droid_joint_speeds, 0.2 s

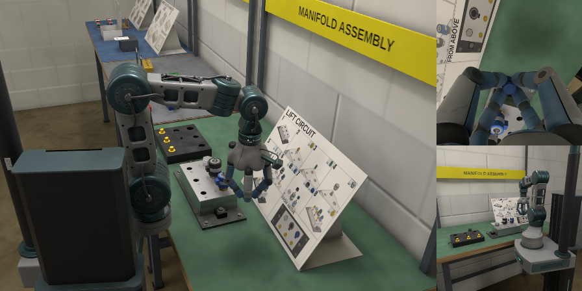R joints 122 -36 -13 121 1 72 -169, -13 -402 1038, -1 -1 -100, 14 99 -1, 18, tips 0 -18 157, 18 0 157, 0 19 157, -19 0 157. Torso joints 577. Base. Camera -922 -248 1701, 87 -7 -49, -7 -100 1

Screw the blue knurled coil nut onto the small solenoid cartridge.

[-0.39, -0.40, -0.44, 0.14, 0.02, 0.29, -0.10, 0.98, 0.000, 0.000, 0.000, 0.000, 0.000, 0.000, 0.000, 0.000, 0.000, 0.000, 0.000, 0.000, 0.000, 0.000, 0.000, 0.00]
